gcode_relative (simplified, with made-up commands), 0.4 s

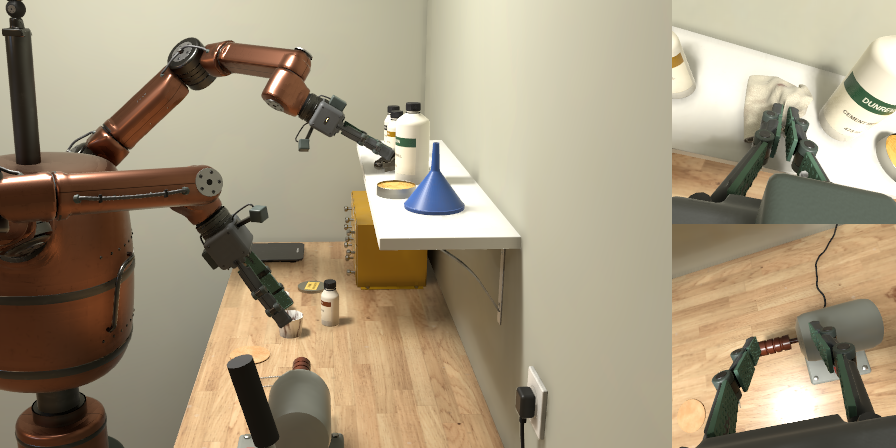R 568 -389 274, 57 0 -82, 0 -100 0, 69. L 785 50 470, 86 0 -51, 0 -100 0, 6. Camera 649 -1678 811, 1 96 -28, 100 -2 -1

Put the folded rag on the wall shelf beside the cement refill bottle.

T2 G91 G1 X-1.9 Y9.0 Z-10.8 A-0.1 B3.5 C-0.4 S4.2
